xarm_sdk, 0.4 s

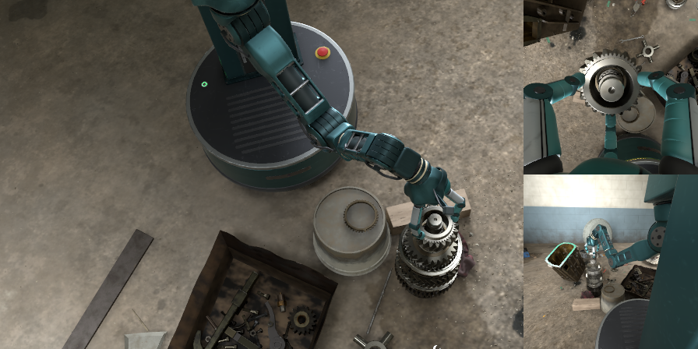R 603 315 478, 34 6 -94, -25 -95 -16, 82, tips 0 -48 152, 44 25 153, -43 25 152. Camera 1080 77 1909, -43 -8 -90, 19 97 -18
arm.set_servo_cartesian([603.3, 315.1, 478.3, -170.5, -17.9, -17.8])
arm.set_gripper_position(470)
arm.move_thumb(0.0, -47.9, 152.1)
arm.move_index(43.6, 25.2, 152.6)
arm.move_middle(-42.5, 24.6, 152.2)

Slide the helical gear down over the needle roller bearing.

arm.set_servo_cartesian([602.2, 315.0, 470.4, -170.2, -18.3, -17.9])
arm.set_gripper_position(385)
arm.move_thumb(0.0, -13.9, 142.1)
arm.move_index(-3.4, -2.8, 128.6)
arm.move_middle(2.5, 4.6, 133.2)
